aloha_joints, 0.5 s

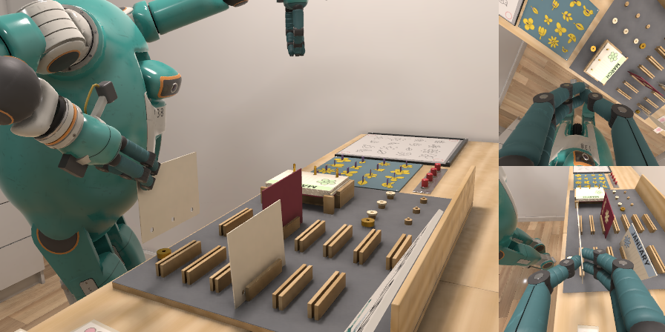R joints -49 51 57 116 126 -80 12, 178 -458 181, 46 64 -62, 83 -56 4, 0, tips 0 -7 144, 12 6 146, -12 6 146. L joints 113 31 -66 74 -77 104 -21, 468 -18 336, 0 0 -100, -1 -100 0, 0, tips 0 5 145, 12 -3 146, -12 -3 146. Torso joints 478. Base. Camera 312 -1148 375, 3 96 -26, 100 -4 -5
[1.971, 0.539, -1.154, 1.289, -1.343, 1.811, -0.364, 0.00, 0.000, 0.005, 0.145, 0.012, -0.003, 0.146, -0.012, -0.003, 0.146, -0.862, 0.895, 0.998, 2.031, 2.206, -1.402, 0.216, 0.00, 0.000, -0.007, 0.144, 0.012, 0.006, 0.146, -0.012, 0.006, 0.146, 0.478, 0.000, 0.000, 0.000]

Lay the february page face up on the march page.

[1.968, 0.537, -1.156, 1.286, -1.344, 1.809, -0.367, 0.00, 0.000, 0.004, 0.144, 0.012, -0.002, 0.146, -0.012, -0.002, 0.146, -0.761, 1.005, 1.045, 2.100, 2.331, -1.320, 0.621, 0.00, 0.000, 0.004, 0.138, 0.012, -0.003, 0.141, -0.012, -0.002, 0.142, 0.479, 0.000, 0.000, 0.000]
